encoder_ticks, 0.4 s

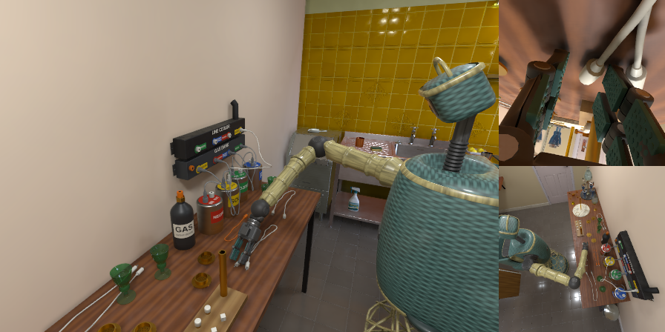R joints 96 31 61 106 -77 -20 -19, 711 102 31, 11 70 -71, -99 16 0, 36. Torso joints 686. Base. Camera 256 916 804, 42 -84 -35, -89 -45 1
3142,2403,2745,3254,1168,1824,1836,36,686,0,0,2048

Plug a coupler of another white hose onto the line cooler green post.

3142,2402,2745,3254,1167,1824,1837,0,686,0,0,2048
